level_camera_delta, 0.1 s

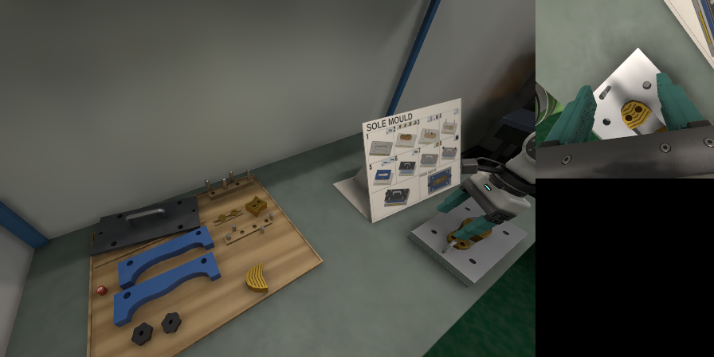R 447 418 312, -28 96 1, 10 1 99, 69. Base. Head -35 42. Camera 540, 0 67 74, 100 0 0

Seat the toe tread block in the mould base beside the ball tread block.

R455501489500461497500 B500500500 E501500
